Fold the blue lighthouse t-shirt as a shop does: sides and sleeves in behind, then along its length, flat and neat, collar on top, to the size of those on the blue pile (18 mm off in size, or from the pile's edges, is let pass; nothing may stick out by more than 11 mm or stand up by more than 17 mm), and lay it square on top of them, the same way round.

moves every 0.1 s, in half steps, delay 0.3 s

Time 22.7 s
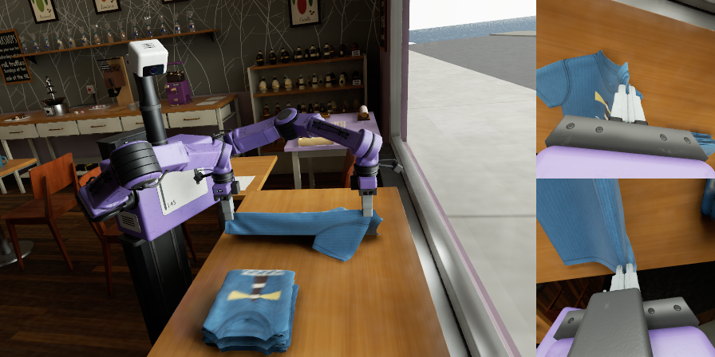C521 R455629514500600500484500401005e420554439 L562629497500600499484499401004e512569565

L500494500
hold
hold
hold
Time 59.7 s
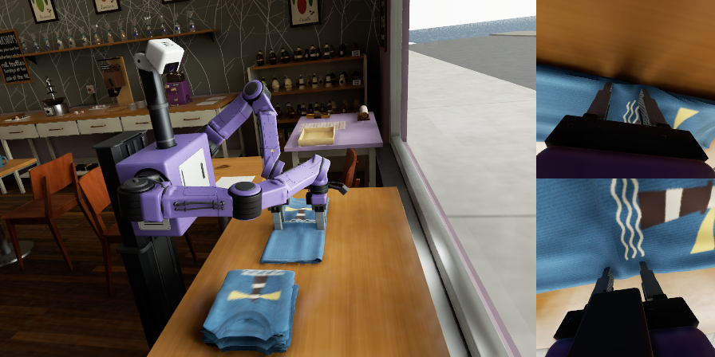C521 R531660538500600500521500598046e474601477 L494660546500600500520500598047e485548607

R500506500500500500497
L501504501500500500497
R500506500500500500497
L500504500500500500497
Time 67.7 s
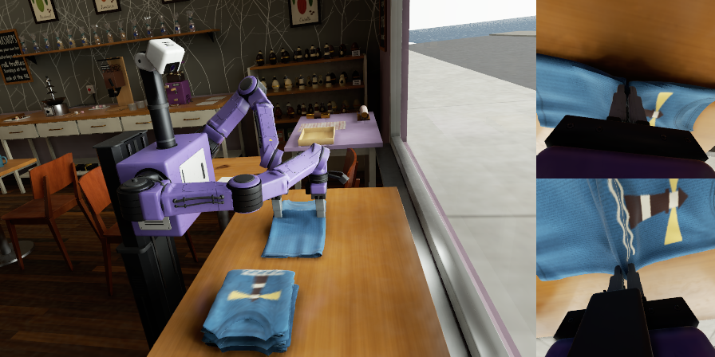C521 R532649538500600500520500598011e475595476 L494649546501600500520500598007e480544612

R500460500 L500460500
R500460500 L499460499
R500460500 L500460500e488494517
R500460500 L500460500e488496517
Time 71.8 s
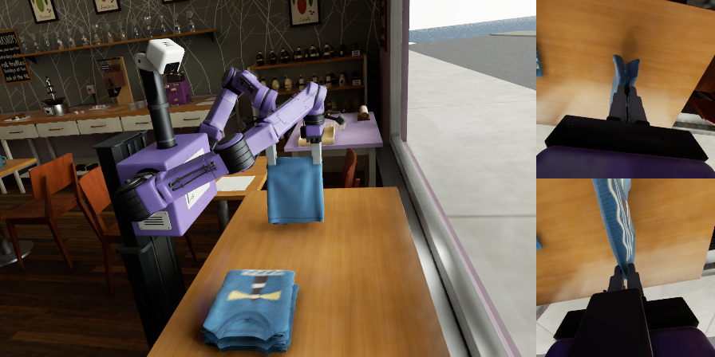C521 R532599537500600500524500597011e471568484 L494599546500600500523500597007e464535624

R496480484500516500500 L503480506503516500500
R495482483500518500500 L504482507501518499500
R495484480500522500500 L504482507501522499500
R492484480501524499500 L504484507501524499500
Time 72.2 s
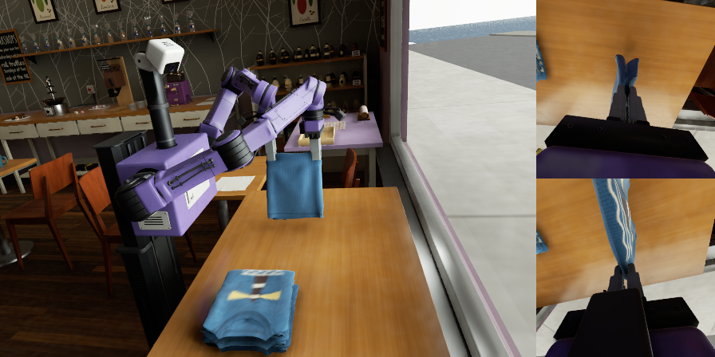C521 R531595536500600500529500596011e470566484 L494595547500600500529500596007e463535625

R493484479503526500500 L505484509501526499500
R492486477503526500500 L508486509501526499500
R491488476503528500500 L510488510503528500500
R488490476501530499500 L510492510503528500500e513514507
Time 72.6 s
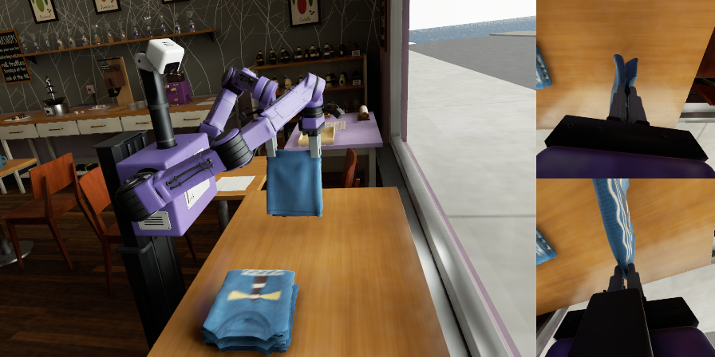C521 R530593533500600500540499592011e470564480 L495592548501600501540499592007e463535625

R488492476501528499500 L508494509501528499500
R489496480500526500500 L508496506501524499500
R490498484500522500500 L508496506501522499500
R493498490500516500500 L507498504501516499500
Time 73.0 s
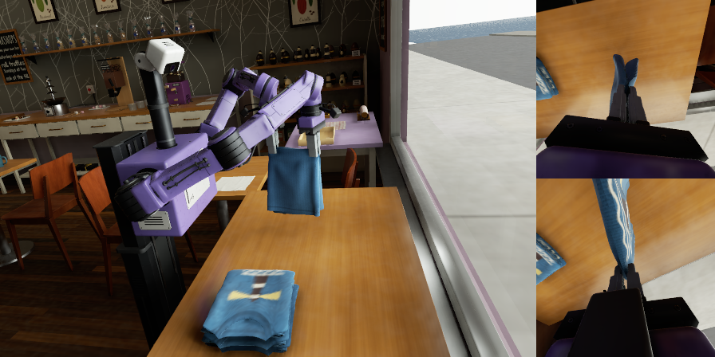C521 R529590529501600502554498584010e469562474 L496590550501600502554498584007e464536627

R495498491501512499500 L504500504501512499500
hold
hold
hold
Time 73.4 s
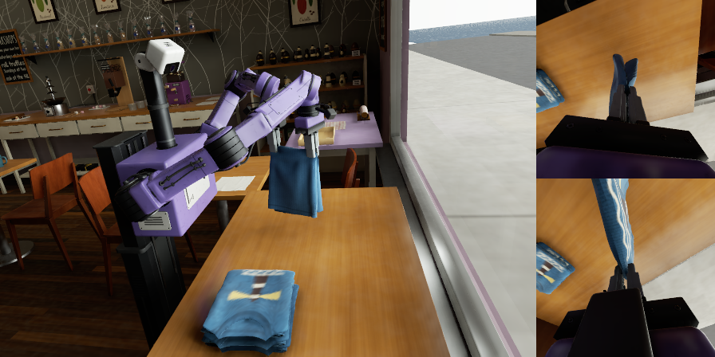C521 R527590526502600502565497576010e468560470 L498590551502600502565497576007e466538628

hold
hold
hold
hold
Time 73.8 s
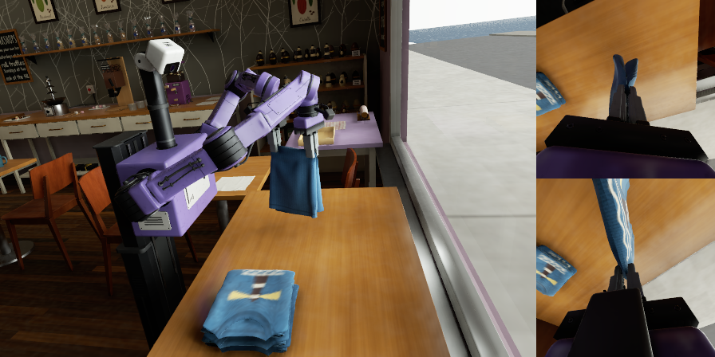C521 R527590525503600502567497575010e467560468 L498590551503600503567496575007e466538628

hold
R500498497500502500500 L500498500500502500500
R499498496500506500500 L503498500500504500500
R496496493500508500500 L503496500500508500500
R493496490500512500500 L506496500500512500500
R492494486500516500500e496498482 L507494502500516500500
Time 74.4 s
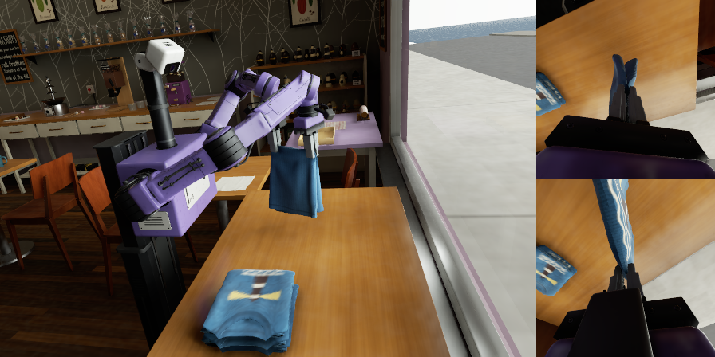C521 R527590525503600502567497574010e467560468 L498590551503600503567496574007e466538628

R490494484501520499500 L510492502501520499500
R488492481501524499500 L511492500501524499500
R488490479501528499500 L514490500501526499500
R485488476501530499500 L514490500501530499500
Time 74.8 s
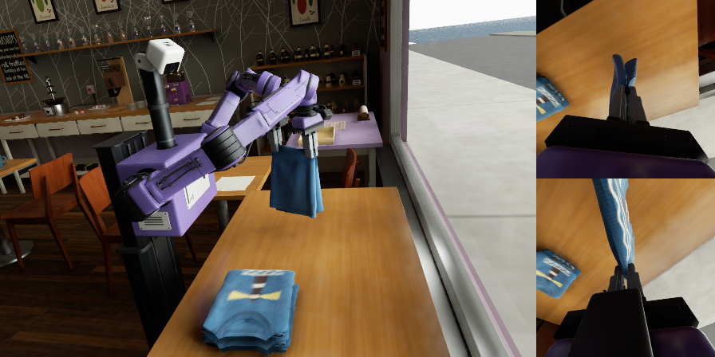C521 R525589523503600502573496568010e467559465 L499589551503600503573496568007e467539628

R484488474501532499500 L517490500500532497500e517514500
R482490476501532499500 L518490499500532497500
R482490476501532499500 L520490498500532497500
R481490477501534499500 L521490496503532497500
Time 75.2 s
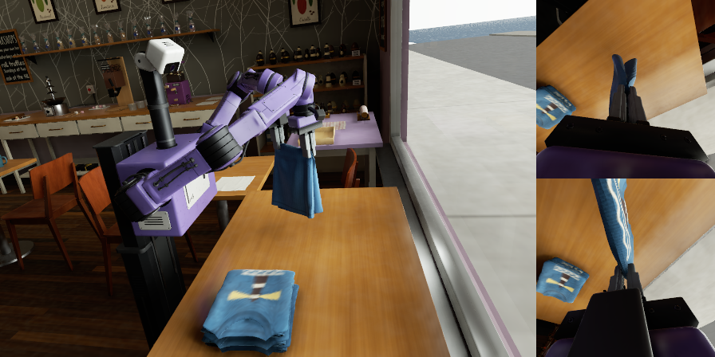C521 R523587519505600503583495555010e464556460 L502587551504600503583495555007e469540628

R481488477501534499500 L523490495503532497500
R479490478501534499500e482486476 L521490493502532496500
R482490478501532499500 L523490492500534497500
R482490481501532499500 L523490492500534497500
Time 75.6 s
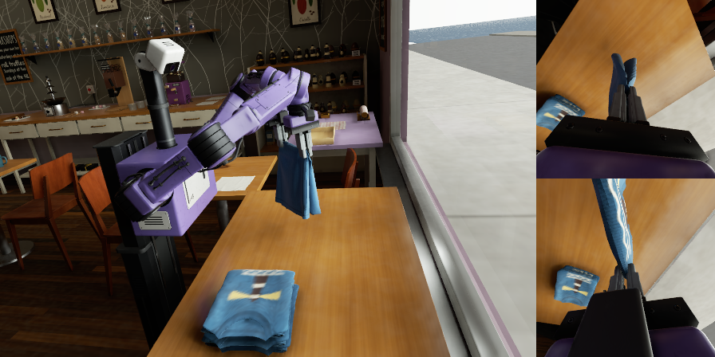C521 R521586516506600502591493540010e462554456 L505586551506600503591494541007e471542627

R482490481500532497500 L524490491500534497500
R479490481500534497500 L523490489502532496500
R479490481500534497500 L523492489502532496500e521514491
R481490483500534497500 L523492486500532497500
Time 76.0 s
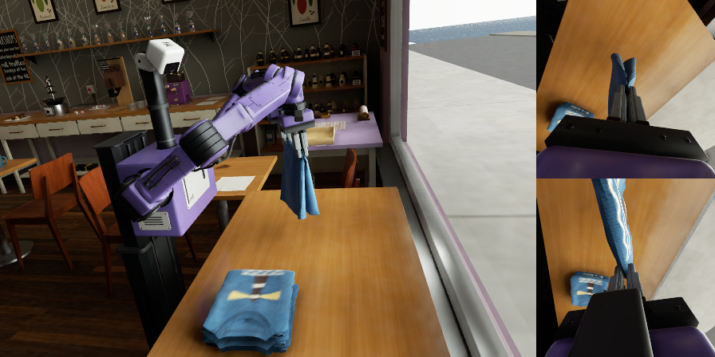C521 R517584512508600502598492520010e457550451 L509584550508600502598492520007e474544625

R482490484500532497500 L524492485500532497500
R483492485500532497500 L526492484500532497500
R481492485500532497500 L526492484499532496500
R481492485500532497500e480486491 L524492482499532496500
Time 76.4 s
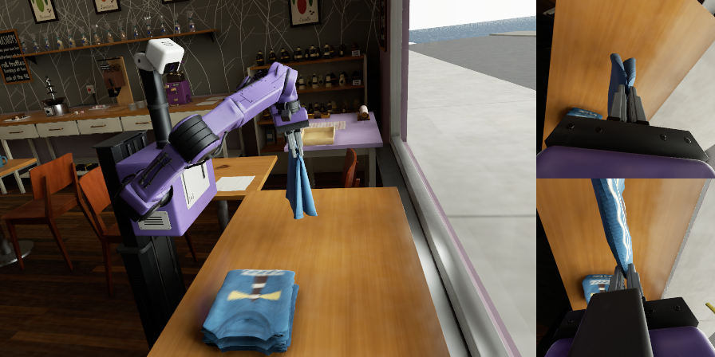C521 R514583509510599500599490503010e454547449 L513583548510600501599490503007e477545624

R482492487500532497500e482486493 L524492482499532496500
R483492488499532499500e482486495 L525492479499532496500
R485492490499534499500 L526492478499534496500
R485492490499534499500 L525494476499534496500
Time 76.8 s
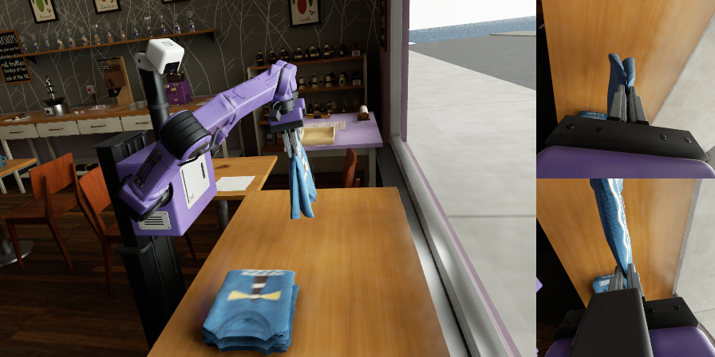C521 R511581507512599498598488484010e450544447 L517581545511599498598488485007e480547621

R485492490499534496500 L525492476499532496500
R485492490499532496500 L526494475499532496500
R486492491499532496500 L525494474499532496500e522518476
R487494493497532497500 L526494472499532496500e522520474
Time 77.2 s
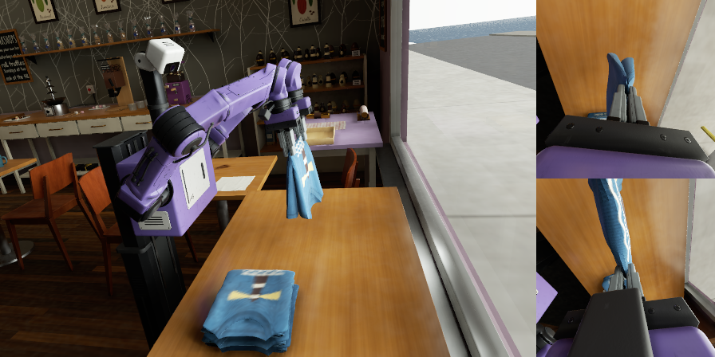C521 R508580505512599495593487466010e447541446 L522580541513599495593486466007e483549618

R487494493497532497500 L525494471497532497500
R489494494497532497500 L525494471496532496500
R489492494497532497500 L523494469496532496500
R490494496497532497500 L522494468496532496500
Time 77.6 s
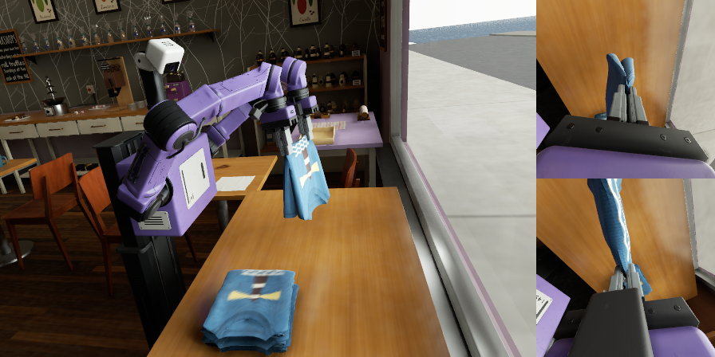C521 R506579503514599492585484449010e443538447 L526579537514599492585484449007e486552614

R490494496497530497500e488486511 L522494468497530497500
R493494496497526497500 L519496471497526497500
R496496496497524497500 L518496475497522497500
R497498497499520499500 L513496479497518497500
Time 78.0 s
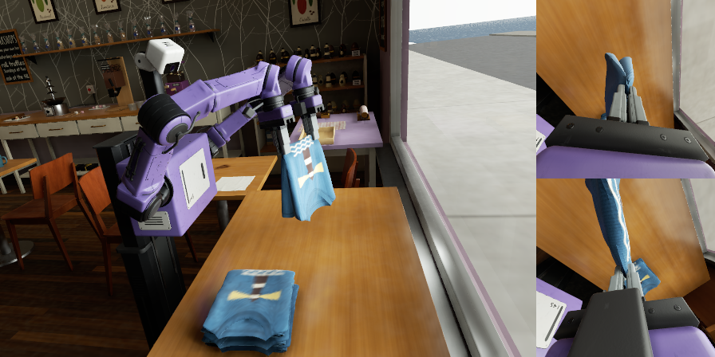C521 R504578503513598488574482435009e440534449 L530578531514598488574482435007e489554610

R497496500499516499500 L510496485497516497500
R497498500499510499500 L506496489499512499500
R497498500499508499500 L503498492499508499500
L503500494
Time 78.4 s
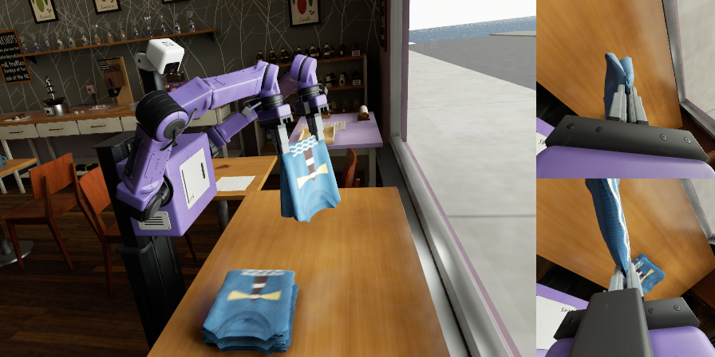C521 R504577502513598484563480425009e438532451 L533577527513598484564480425007e491556604

hold
hold
hold
hold
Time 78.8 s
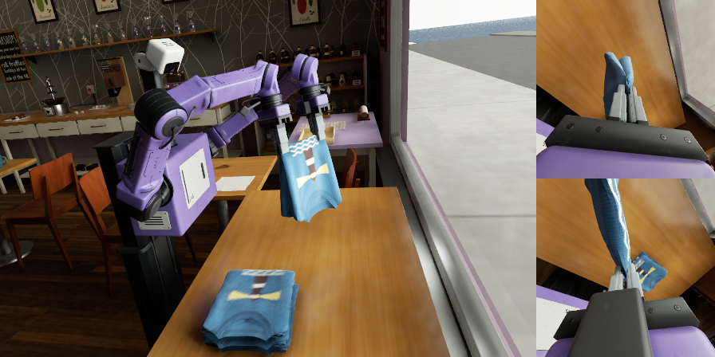C521 R503577502513598483561479423009e438532452 L534577526513598483561479423007e491557603

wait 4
B500500494
B500500485
B500500473
R499500496 L499498496 B500500463
L499498496501502499500 B500500452
L499498496 B500500443
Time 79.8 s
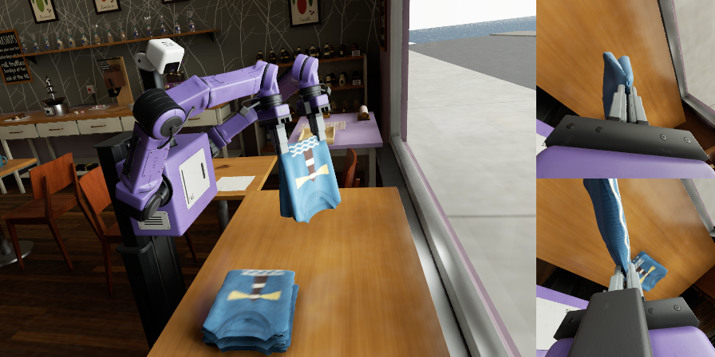C521 R503577500512598483559479422009e436532451 L533577524513598483560479423007e492557602

R497500497 L497500497 B500500436
B500500430
B500500424
R499498499 L499500499 B500500420
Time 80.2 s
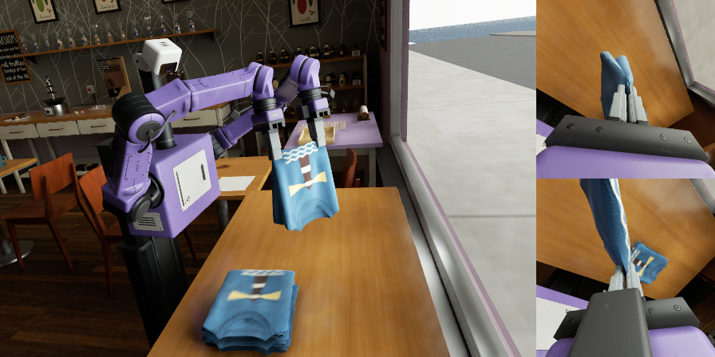C521 R497577487510598482549479415009e424532447 L530577506511598482548479415007e500556589

R499498499500502500500 B500500418
B500500417
B500500418
B500500420
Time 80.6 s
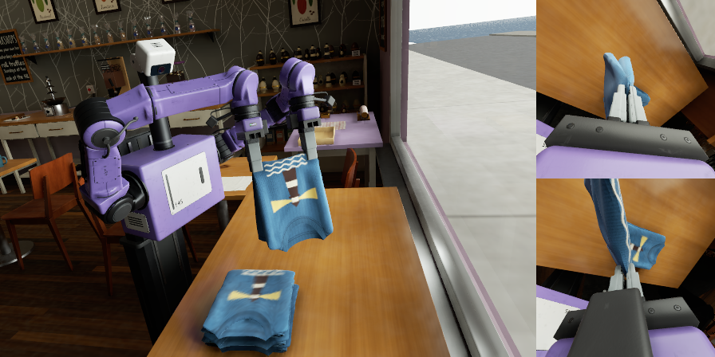C521 R483577466506598480529479407009e404532443 L520577478507598480529479407007e508556566

B500500425
B500500430
B500500437
B500500445
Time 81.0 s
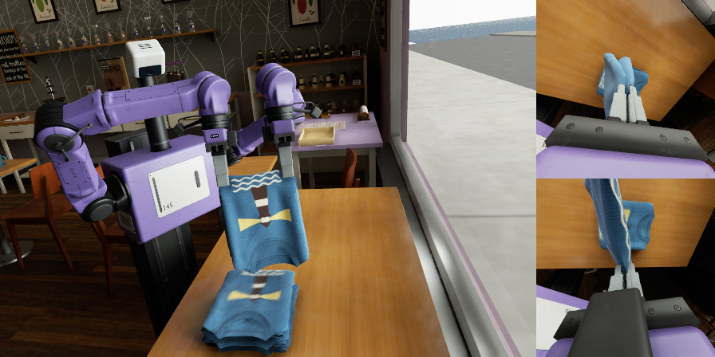C521 R461577446500598479503479402009e376532446 L499577448501598479503479402007e511556532

B500500454
R503500503 L503498503 B500500464
B500500474
B500500486
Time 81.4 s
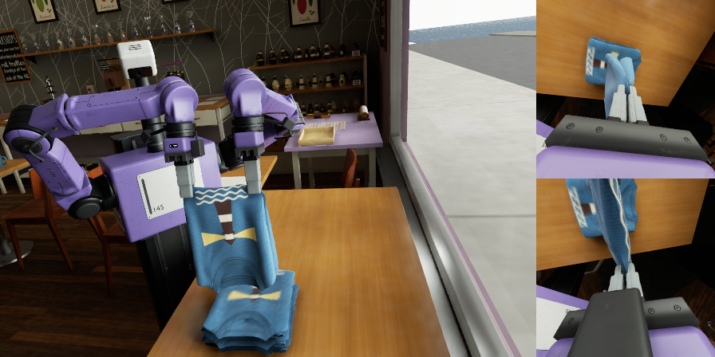C521 R445577437497598479487479403009e363532449 L483577433498598479488479403007e509556517

L503500503
hold
hold
hold
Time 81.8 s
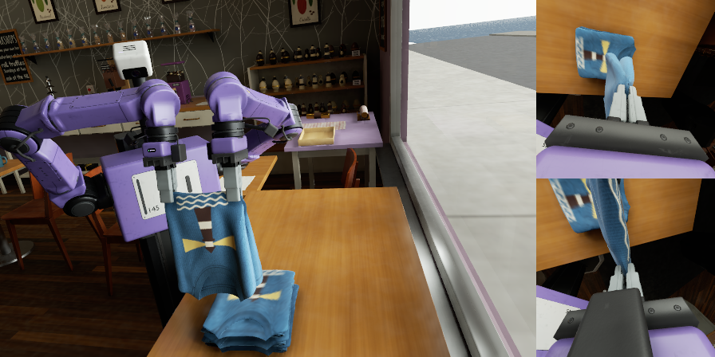C521 R437577434495598480480479404009e356532452 L474577426496598480480479404007e507556509

R500498500
hold
hold
hold
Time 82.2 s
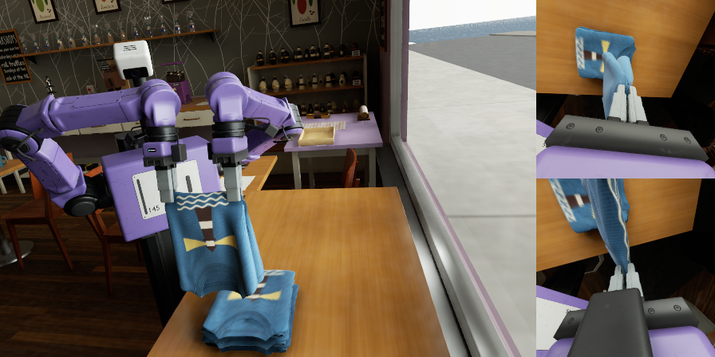C521 R437577434495598480480479404009e356531452 L475577426496598479480479404007e507556509

hold
hold
hold
hold
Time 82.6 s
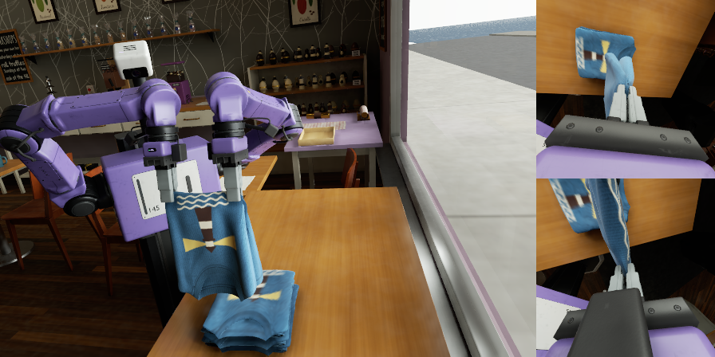C521 R437577434495598480480479404009e357531453 L475577426496598479480479404007e507556509

hold
hold
hold
hold
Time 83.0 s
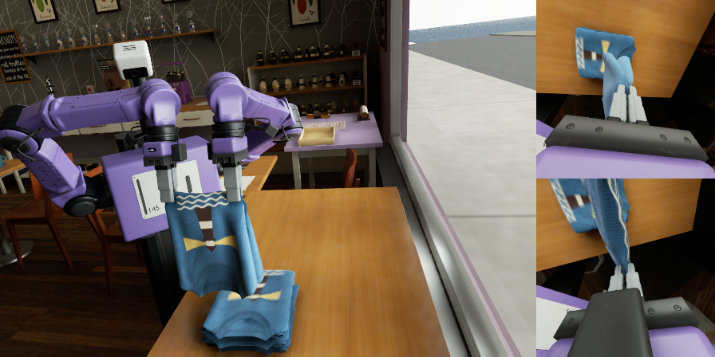C521 R437577434495598480480479404009e357531453 L475577426496598479480479404007e507556509

hold
hold
hold
hold
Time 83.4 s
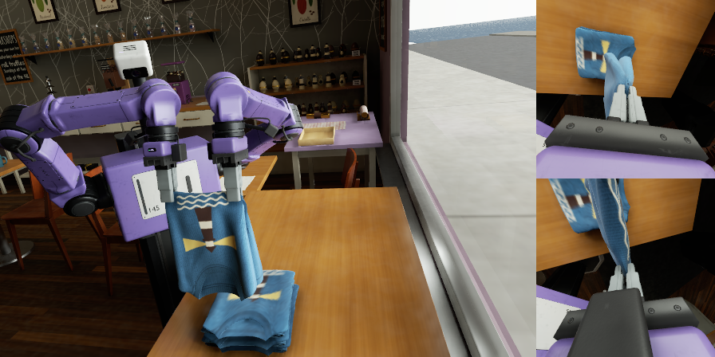C521 R437577434495598480480479404009e357531453 L475577426496598479480479404007e507556509

hold
hold
hold
hold
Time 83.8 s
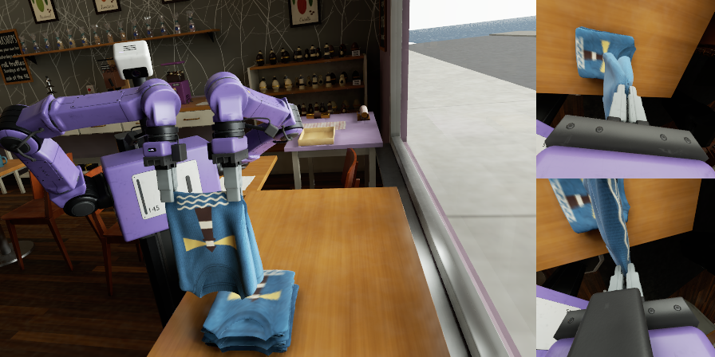C521 R437577434495598480480479404009e357531453 L475577426496598479480479404007e507556509

hold
R502500496 L502498496
R503500492499500499500 L503498492499500501500
R505500485497500500500 L506498483
R508500479 L508500479496500501500
R511500471494500500500 L511500471
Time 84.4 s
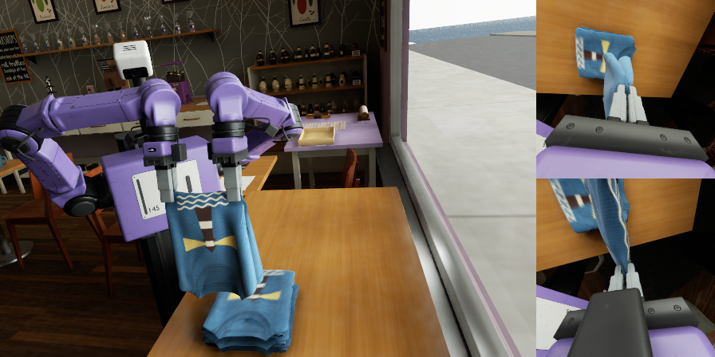C521 R437577434495598480480479404009e357531452 L475577426496598479480479404007e507556509

R514500462493500501500 L513500465493500501500
R515500455492500500500 L517500457493500501500
R518500449491500503500 L518500449491500503500
R518502447490500501500e526514486 L518502447490500501500
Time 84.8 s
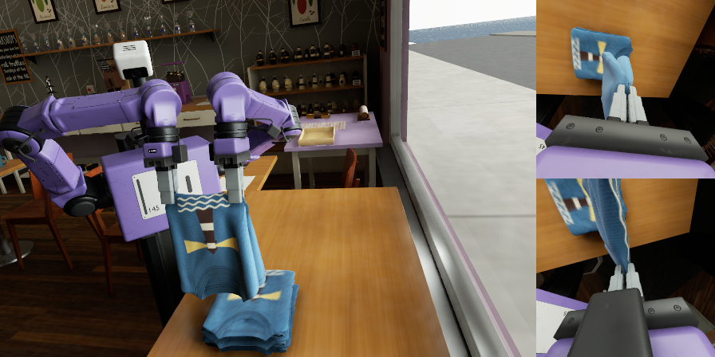C521 R439577431495597478480478405009e358532452 L476577423495597478480478405007e506557507

R518502447490500501500e526516486 L517502445489500503500
R517502448489500500500e523516486 L518502447487500501500
R515502449487500501500e524514491 L517504448487500501500
R514502451487500501500e523512492 L517504451487500501500
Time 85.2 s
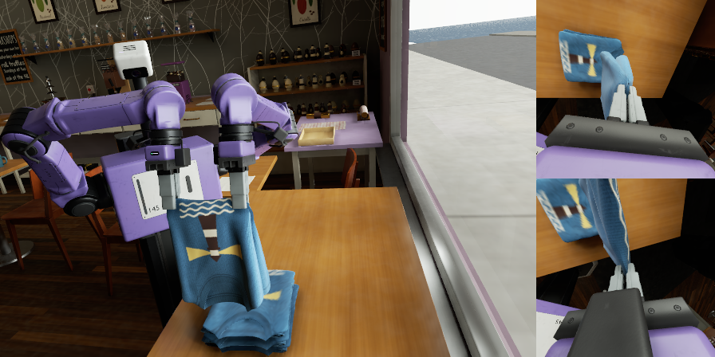C521 R442577422494596473480472406009e363534450 L479577414494596473481473406007e502559502

R515504452489500503500e523512492 L512502452489500503500
R514504454489500503500 L511504454489500503500
R509506455489500503500 L509504455487500501500
R508506456487500501500 L508506456487500501500
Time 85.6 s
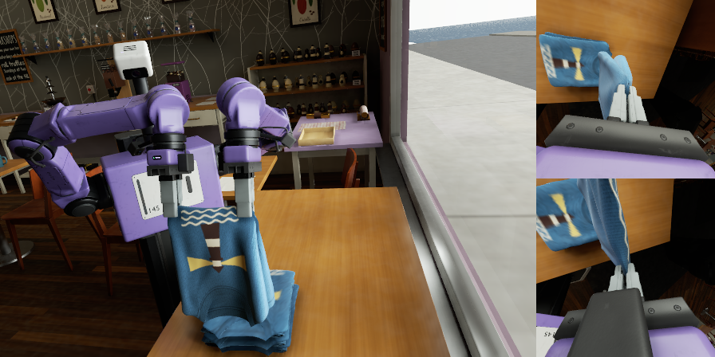C521 R444578413493594467481466408009e367537448 L482578405493594467481466408007e498561498

R507506461487500501500 L508504459487500501500
R505508462487500501500 L505508462487500501500
R504512463487500501500 L505510462486500503500
R504520466486500503500 L505520465486500503500e503520489
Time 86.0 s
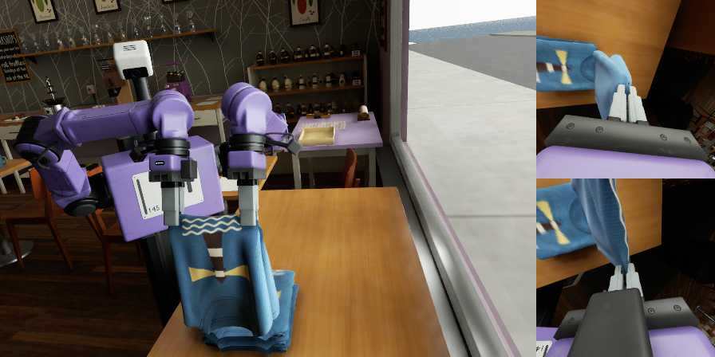C521 R446579405492592461481460410009e370538447 L484579397492592461481461410007e494562495

R504526469486500503500 L502528468487500504500e510528493
R502532473489500503500 L502534473489500503500
R502534476490500501500 L500534477490500501500
R500532483493500501500e500514486 L500530483490500501500
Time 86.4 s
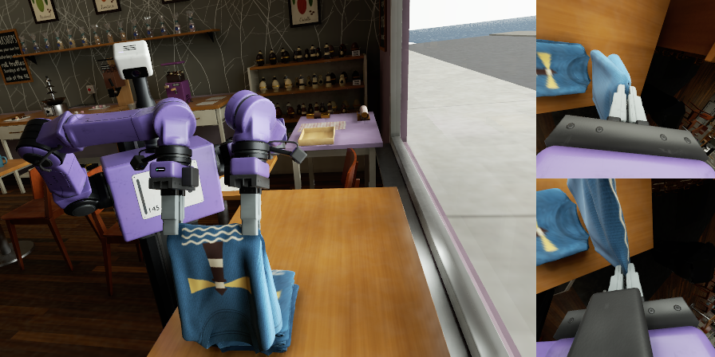C521 R447581400491589456482455413009e371540446 L485581392491589456482455413007e493564494

R499526487493500501500 L500524486
R497518491 L500518492494500500500
R500514494496500501500 L500514494496500501500
R499510499 L499510499
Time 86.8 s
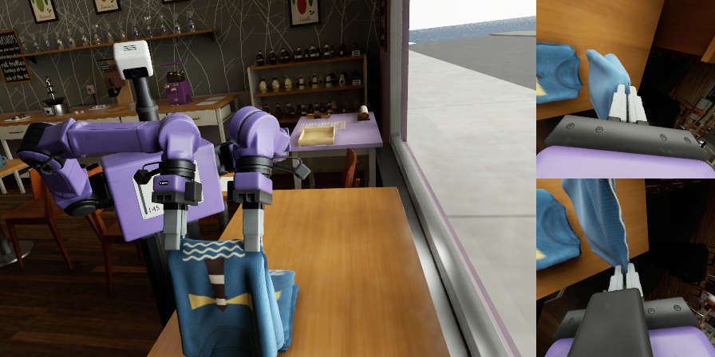C521 R447586395490586450483449416009e372541445 L485587388490586451482450416007e496568493

R501508504497500500500 L500510503
R501512510 L503512509
R503516514497500500500 L503516514497500500500
R504524518 L504522521
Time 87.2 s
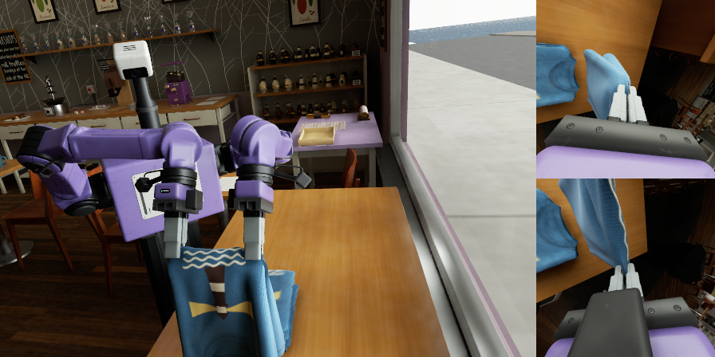C521 R447589394489585448483447417009e372543444 L485589386489585448483447417007e498570494

R505528523497500500500 L505528526496500501500
R505530526496500501500 L506530527
R505530528 L506532527
R505530531 L505530528497500500500
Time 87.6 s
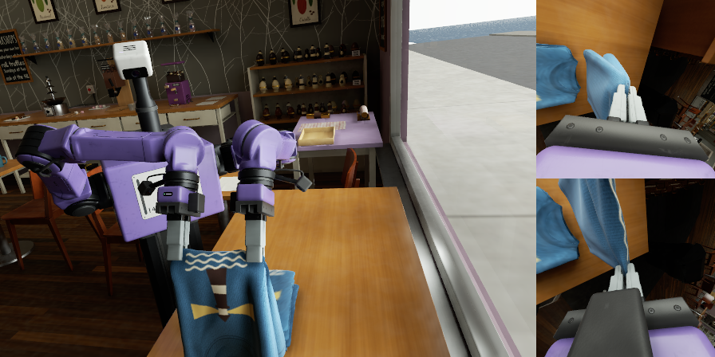C521 R448592396489584447483446417009e372542444 L485592388489584447483446418007e502572496

R505530531497500500500e507500502 L505530531496500501500e539524532
R506530530496502501500e508500503 L505530531
R508530531496500501500 L506530533496500501500
R508530531496500501500 L508530531
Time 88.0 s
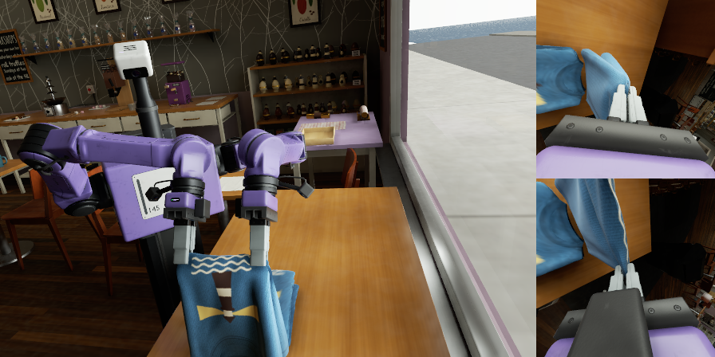C521 R449597401489583446483445418009e372542445 L486597393489583446483445418007e509574502

R506528533 L506528533496502501500
R505528531496500501500 L505528531
R506526533496500501500 L506528533496500501500
R506528533496500501500 L506528533496500501500
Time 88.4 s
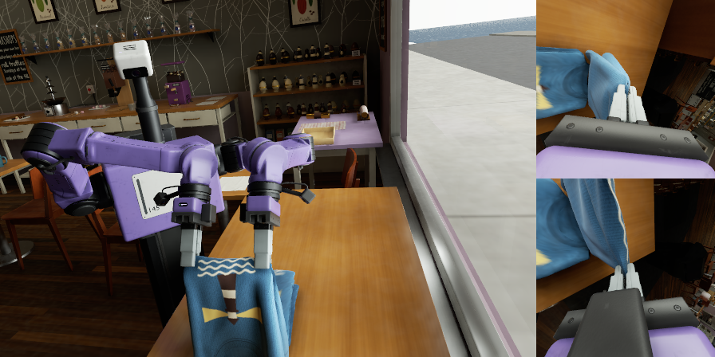C521 R450602406488582444484443420009e374542446 L487603398489582444484443420007e516578507

R506526533496500501500 L506526533496500501500
R505528534496500501500 L506526533496500501500
R505526534e517502509 L508526534
R506526536496500498500e517502509 L506526536496500501500
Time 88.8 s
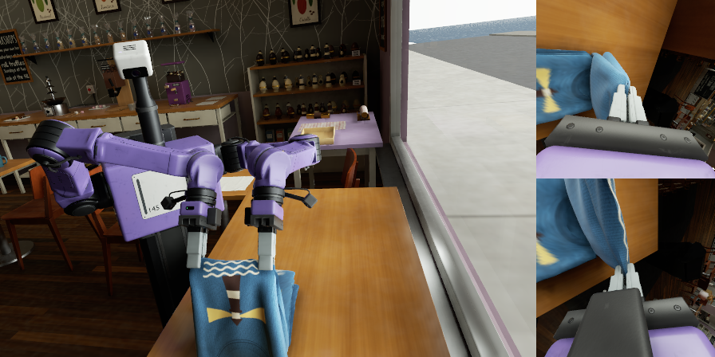C521 R451607411488580442484441421009e377541448 L488607403488580442484441421007e521580513

R508526534494500500500e518502510 L506526536
R508524534 L506526536496500501500
R508522534496500501500 L508524534496500501500
R505520531496500501500 L506520530
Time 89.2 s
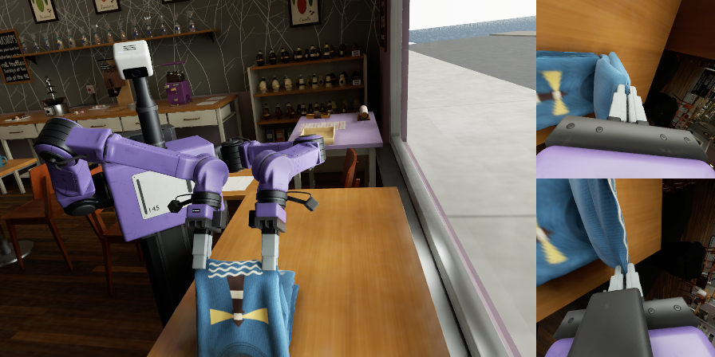C521 R452612417488579440484439423009e380541450 L490612410488579440484438423007e526584522

R504516527 L505516526497502500500e512520527
R502512520 L504512518e508514520
R503508514 L501508513
L501504507499500501500
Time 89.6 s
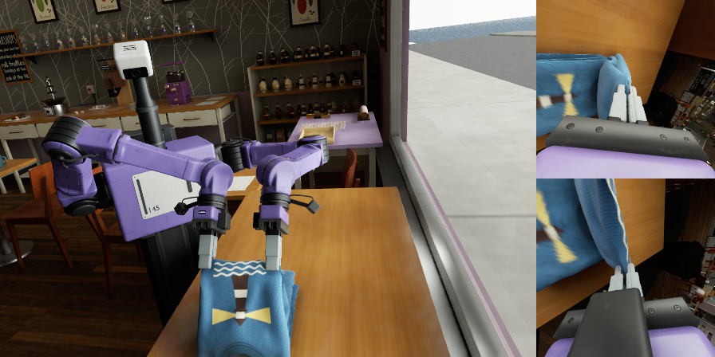C521 R453616422487577438484437424009e383541452 L491616415487577438485437424007e528585526

hold
R500500500
hold
hold
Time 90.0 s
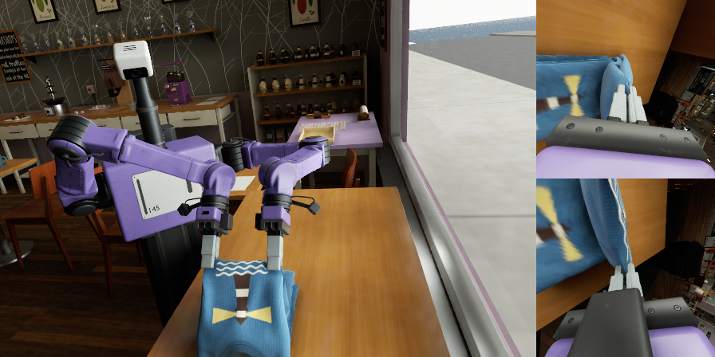C521 R454618425487577437485436425009e385541453 L491618417487577437484436425007e529587529

Re499512484
Re492534457
Re489556433
Re487572426
R499500499497500500500e490580429
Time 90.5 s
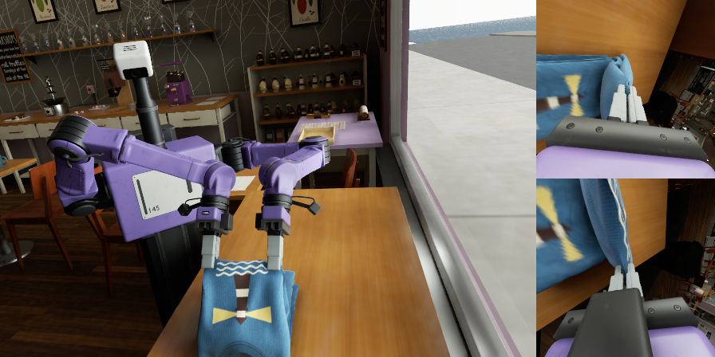C521 R454618425487577437485436425009e385541453 L491618418487577437484436425007e529587530

Re494586436
Re497588445
R500500500e497568462 L500500503
R501502501 L501502504
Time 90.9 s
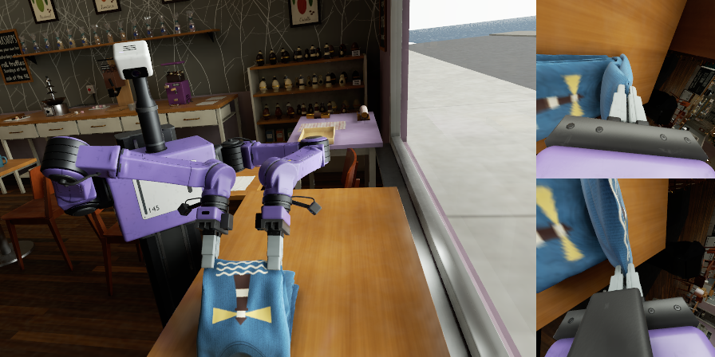C521 R454618425487577438485436425009e382551441 L491618417487577437484436425007e529587530

R501504507 L501504507
R503506514497500500500 L504506513497500500500
R502510520496500501500 L504510518
R505512523 L505512523496500501500
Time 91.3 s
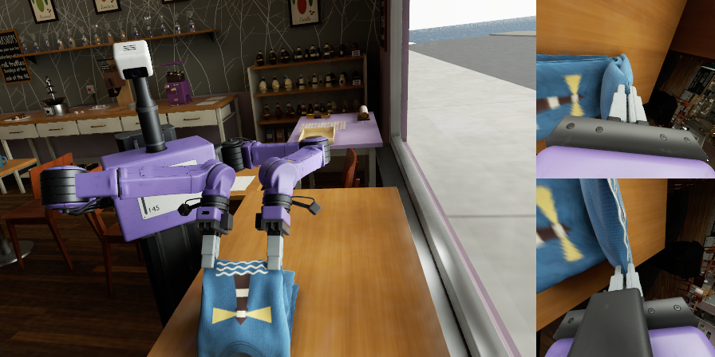C521 R454618425487577437485436425009e382563434 L491618418487577437484436425007e529587530

R505514526496500501500 L504514527496500501500
R505516528 L505516528
R505518531496500501500 L505516531496500501500
R506516530496500501500e522502512 L505516531496500501500
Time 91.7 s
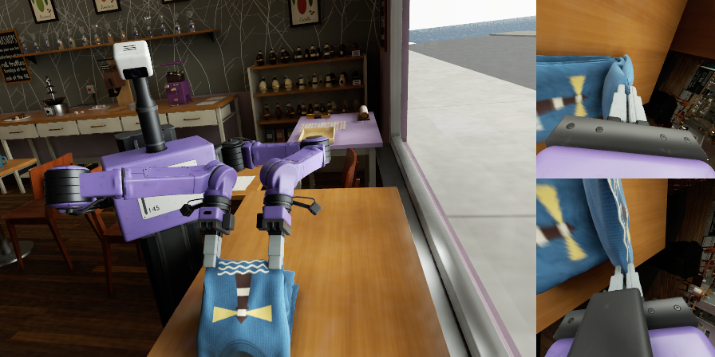C521 R454619428487575436485434426009e384563435 L492619420487576436484435426007e530588533

R506516530494500500500 L506518530496500501500
R506516530 L506518530496500501500
R506518530496500501500 L505518528496500501500
R505518528496500501500 L506516530
